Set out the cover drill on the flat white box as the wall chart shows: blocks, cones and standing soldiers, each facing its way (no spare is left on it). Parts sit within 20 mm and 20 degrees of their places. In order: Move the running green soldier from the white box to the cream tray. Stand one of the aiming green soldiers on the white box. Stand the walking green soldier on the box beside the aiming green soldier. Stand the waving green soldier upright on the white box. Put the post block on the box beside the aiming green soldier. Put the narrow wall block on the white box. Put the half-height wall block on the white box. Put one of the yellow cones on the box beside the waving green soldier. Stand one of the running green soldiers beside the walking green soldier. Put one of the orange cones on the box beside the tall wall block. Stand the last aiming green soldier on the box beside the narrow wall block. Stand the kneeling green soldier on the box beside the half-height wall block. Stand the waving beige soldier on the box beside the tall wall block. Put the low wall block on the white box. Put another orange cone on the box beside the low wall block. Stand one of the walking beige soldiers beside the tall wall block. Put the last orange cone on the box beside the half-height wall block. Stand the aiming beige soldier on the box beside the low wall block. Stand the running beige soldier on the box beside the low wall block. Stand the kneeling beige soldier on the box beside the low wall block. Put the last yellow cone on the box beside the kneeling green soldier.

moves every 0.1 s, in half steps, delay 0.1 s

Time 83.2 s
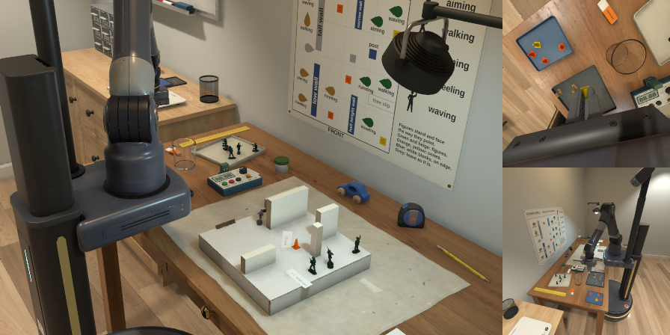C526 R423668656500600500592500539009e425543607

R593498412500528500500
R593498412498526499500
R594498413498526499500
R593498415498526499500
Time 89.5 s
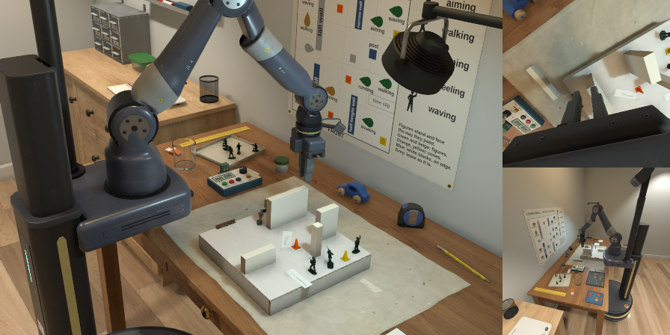C526 R536670588500600499536499407020e485547572

R455500611502514501500
R455500611502514501500
R455500611502514501500
R455500611501514498500
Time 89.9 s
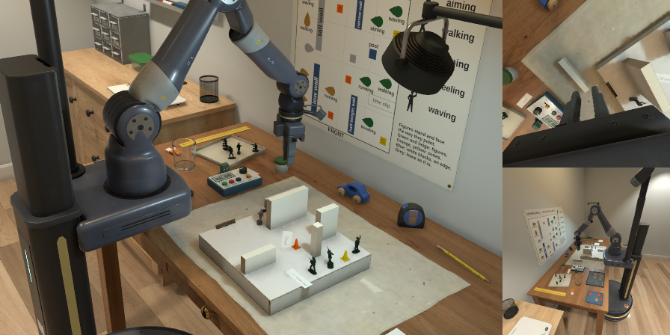C526 R526670613500600499527499404023e480548585

R455500611501512498500
R452500611502512501500
R454498613502514501500
R454498613500514500503
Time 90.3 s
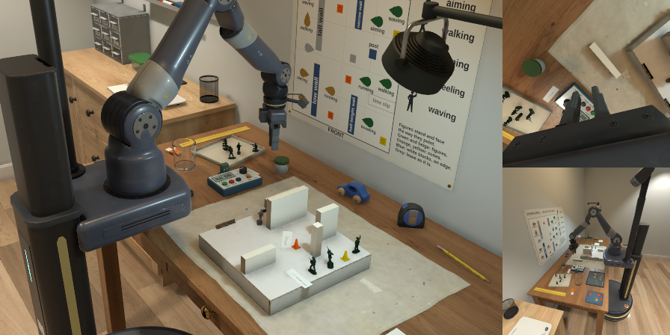C526 R517671634500600499518499402023e474551597

R455500611501512498500
R455500611503512500500
R455498611503514500500
R455498611502514501500
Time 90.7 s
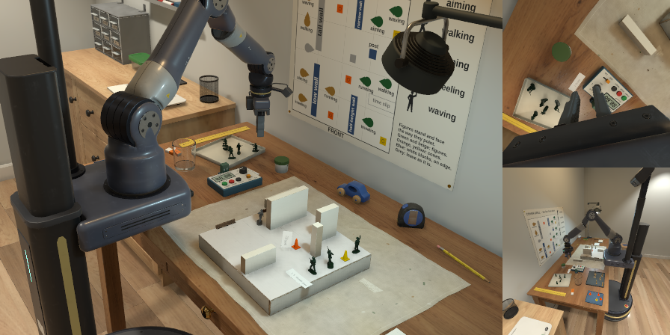C526 R507671659500600499508499400026e469557610

R455500611502514501500
R456504607501512498500
R459516599501512498500
R464532585503510500500
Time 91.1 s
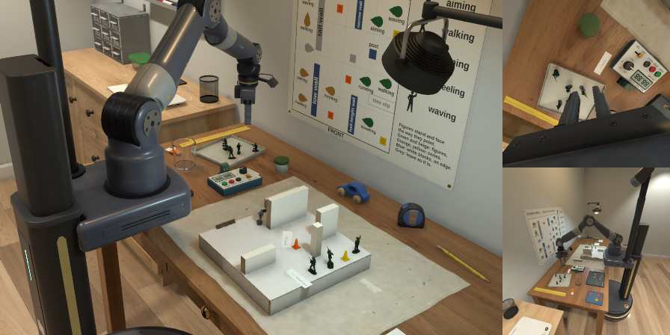C526 R495671687500600499497499400026e464568623

R474550563502508501500
R484560538
R492558517
R496544505503500500500
